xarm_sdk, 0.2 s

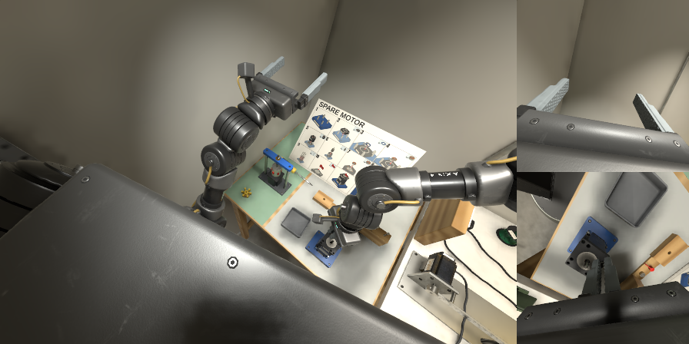R 373 -119 117, 0 0 -100, 82 57 0, 8. L 544 138 522, 93 -30 20, -32 -95 7, 110. Base. Camera 113 31 772, 48 24 -85, 44 -90 0
right.set_servo_cartesian([373.0, -118.6, 116.9, 180.0, 0.1, 124.7])
right.set_gripper_position(58)
left.set_servo_cartesian([544.3, 137.8, 521.7, 19.7, -77.5, 142.2])
left.set_gripper_position(850)
base.move(0.0, 0.0, 0.0)

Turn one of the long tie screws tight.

right.set_servo_cartesian([372.9, -118.2, 116.8, 179.7, -0.1, 92.5])
right.set_gripper_position(2)
left.set_servo_cartesian([544.0, 137.8, 521.8, 19.6, -77.5, 142.3])
